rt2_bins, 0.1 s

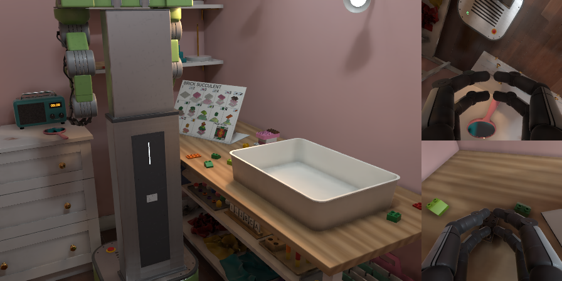R 537 -389 33, 24 -77 -59, -96 -29 -1, 4, tips 18 -10 147, 18 10 146, -18 10 147, -18 -10 146. L 271 181 119, 0 0 -100, -51 86 0, 4, tips 18 10 131, 18 -11 130, -18 -10 131, -18 10 131. Base. Camera -1650 483 627, 85 -44 -30, -46 -89 -1

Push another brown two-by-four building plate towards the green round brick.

0 122 136 128 128 128 128 246 128 128 128 128 128 128 128 128 128 128 128 128 128 128 128 128 128 128 246 128 128 128 128 128 128 128 128 128 128 128 128 128 128 128
